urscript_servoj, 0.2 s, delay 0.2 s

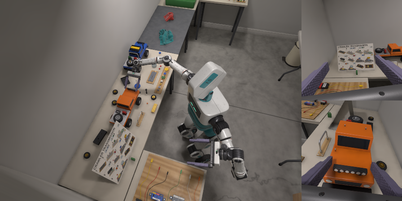R joints 97 72 -110 52 -24 71 -88, 563 -487 967, 50 65 -57, 79 -61 0, 106. L joints 14 76 59 117 -68 87 6, 364 366 1307, 82 -48 -30, -50 -86 1, 128. Torso joints 330. Base. Camera 634 659 2441, -12 -54 -84, -95 32 -7
servoj([1.6860, 1.2551, -1.9157, 0.9091, -0.4168, 1.2409, -1.5399]) # right
rq_move(44) # right
servoj([0.2375, 1.3232, 1.0309, 2.0378, -1.1915, 1.5252, 0.1033]) # left
rq_move(0) # left
set_torso([0.330])
set_base([0.000, 0.000, 0.0000])

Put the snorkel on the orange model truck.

servoj([1.7916, 1.4596, -1.9103, 1.1545, -0.5666, 1.1106, -1.3559]) # right
